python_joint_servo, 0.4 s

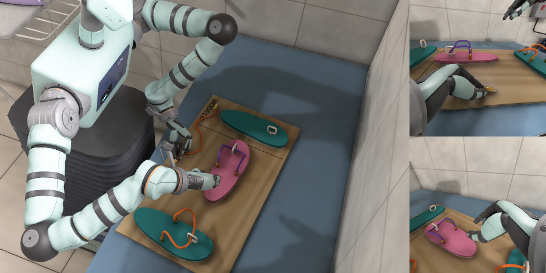R joints 38 71 -8 124 96 -66 83, 507 -188 959, -1 71 -71, 100 1 0, 12, tips 13 22 104, 13 57 106, 5 37 62. L joints 119 21 -123 137 157 98 -12, 363 -69 818, 9 -74 -67, -99 -13 0, 0, tips 15 -32 105, 15 -47 107, 5 -37 62. Torso joints 152. Base. Camera 683 -774 1874, -20 60 -78, 94 35 3
right.servo_j([0.655, 1.234, -0.139, 2.173, 1.674, -1.147, 1.443])
right.gripper.move(0.012)
right.move_thumb(0.013, 0.022, 0.104)
right.move_index(0.013, 0.057, 0.106)
right.move_middle(0.005, 0.037, 0.062)
left.servo_j([2.079, 0.358, -2.141, 2.389, 2.739, 1.704, -0.214])
left.gripper.move(0.000)
left.move_thumb(0.015, -0.032, 0.105)
left.move_index(0.015, -0.047, 0.107)
left.move_middle(0.005, -0.037, 0.062)
torso.move(0.152)
base.move(0.000, 0.000, 0.000)

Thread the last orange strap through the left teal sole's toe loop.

right.servo_j([0.656, 1.234, -0.139, 2.171, 1.676, -1.147, 1.442])
right.move_index(0.012, 0.056, 0.106)
left.servo_j([2.074, 0.350, -2.141, 2.379, 2.741, 1.703, -0.215])
left.move_thumb(0.014, -0.041, 0.102)
left.move_index(0.016, -0.033, 0.102)
left.move_middle(0.005, -0.037, 0.059)
